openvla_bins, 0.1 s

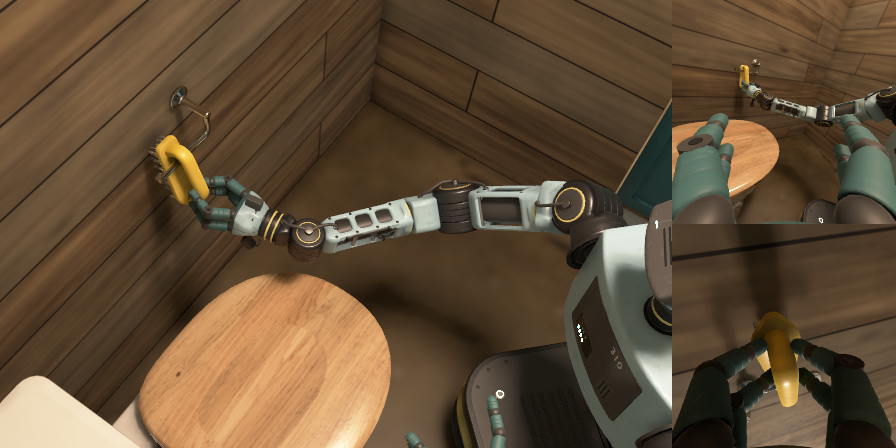R -257 -57 1625, -91 -40 7, -35 69 -63, 22, tips 19 -24 130, 19 14 129, -19 20 130, -19 -12 130. L 177 304 1293, -36 -76 53, 92 -40 5, 112, tips 19 66 131, 19 -66 131, -19 -66 131, -19 66 131. Camera 1539, 6 -53 -85

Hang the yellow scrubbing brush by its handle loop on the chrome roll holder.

128 128 128 128 128 128 16 128 128 128 128 128 128 128 128 128 128 128 128 128 128 128 128 128 128 255 128 128 128 128 128 128 128 128 128 128 128 128
